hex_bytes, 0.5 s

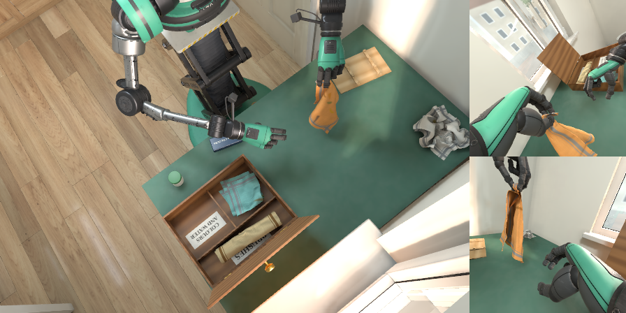R -6 1257 535, 53 81 27, 81 -38 -46, 34, tips 14 22 125, 24 71 126, 6 71 125, -10 40 66, -21 39 60. L 143 1083 625, 0 96 -27, 8 27 96, 0, tips 16 -43 123, 24 -57 125, 6 -57 125, -10 -43 56, -22 -42 51. Base. Camera 2203, -11 93 34, 99 12 0

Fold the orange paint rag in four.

8817F6859664AD2AF4A518008008008008008008008008008008008008008008008067716B382573B558FFF800800800800800800800800800800800800800800800800800800
